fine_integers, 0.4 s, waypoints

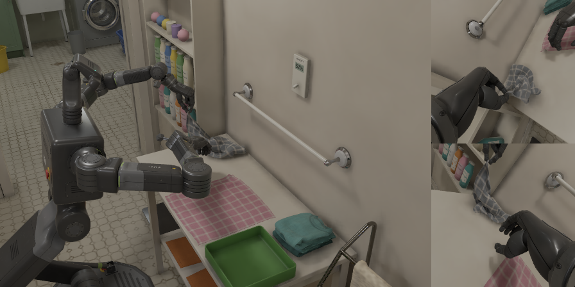R 524 30 841, 25 17 -95, 78 54 30, 30, tips 16 24 124, 21 69 126, 4 70 126, -13 70 122, -28 72 109. L 592 277 933, 11 -8 -99, -78 61 -14, 0, tips 15 -40 123, 16 -54 124, 6 -45 63, -10 -43 56, -22 -42 51. Base. Camera -90 -1461 1841, 37 78 -50, 90 -44 -2
52421,2991,84130,13785,26319,4047,3004,1562,2437,12436,2103,6909,12554,388,6974,12569,-1256,6974,12168,-2798,7237,10901,59213,27712,93332,-13494,27595,-1890,0,1536,-3997,12298,1642,-5431,12423,643,-4543,6273,-962,-4274,5595,-2167,-4174,5091,0,0,0

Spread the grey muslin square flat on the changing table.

52405,3004,84134,13783,26321,4052,3001,1549,2447,12437,2100,6934,12555,389,7013,12569,-1259,6969,12172,-2788,7181,10902,59738,27370,96612,-14064,27319,-1903,0,1851,-6560,11070,2126,-2875,11075,640,-4539,6254,-972,-4297,5581,-2132,-4175,5088,6,25,1
